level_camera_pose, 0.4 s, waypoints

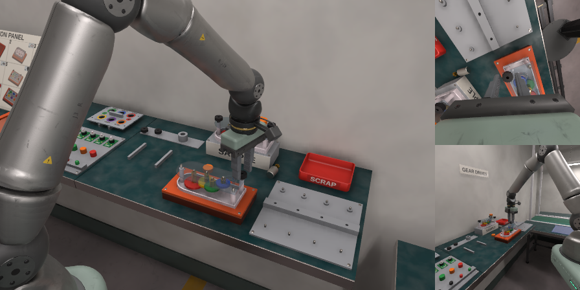R 63 507 683, 1 100 0, -69 1 -72, 33. Base. Camera 601, 0 54 84, 100 0 0
R516627421501600500431501428033 B500500500

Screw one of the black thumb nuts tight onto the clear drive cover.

R516627421500600501518501402033
